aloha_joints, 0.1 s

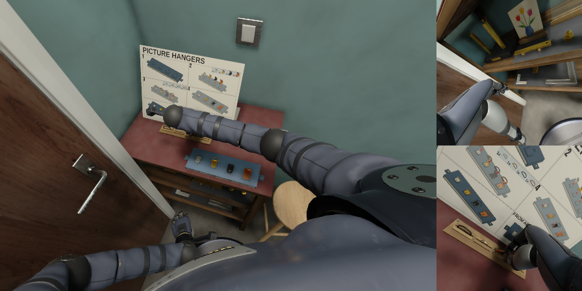R joints 45 11 -61 73 9 -90 88, 601 -93 900, -4 2 -100, 78 -62 -5, 0, tips 15 39 124, 16 54 126, 6 44 71, -10 40 63, -21 39 57. L joints 27 14 -114 72 -16 -64 121, 291 45 641, 0 0 -100, -100 0 0, 96, tips 15 12 123, 21 -106 124, 4 -106 125, -13 -107 122, -28 -104 102. Torso joints 837. Base. Head -21 57. Camera 115 -25 1535, 50 -20 -84, -37 -93 0
[0.476, 0.247, -1.991, 1.261, -0.283, -1.120, 2.119, 1.00, 0.015, 0.012, 0.123, 0.021, -0.106, 0.124, 0.004, -0.106, 0.125, -0.013, -0.107, 0.122, -0.028, -0.104, 0.102, 0.781, 0.197, -1.066, 1.277, 0.152, -1.566, 1.544, 0.00, 0.015, 0.039, 0.124, 0.016, 0.054, 0.126, 0.006, 0.044, 0.071, -0.010, 0.040, 0.063, -0.021, 0.039, 0.057, 0.837, 0.000, 0.000, 0.000, -0.375, 1.003]

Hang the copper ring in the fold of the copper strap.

[0.476, 0.247, -1.991, 1.261, -0.283, -1.120, 2.119, 1.00, 0.015, 0.012, 0.123, 0.021, -0.106, 0.124, 0.004, -0.106, 0.125, -0.013, -0.107, 0.122, -0.028, -0.104, 0.102, 0.783, 0.199, -1.064, 1.283, 0.153, -1.573, 1.542, 0.00, 0.015, 0.042, 0.124, 0.017, 0.051, 0.125, 0.006, 0.044, 0.071, -0.010, 0.040, 0.063, -0.021, 0.039, 0.058, 0.837, 0.000, 0.000, 0.000, -0.374, 1.001]
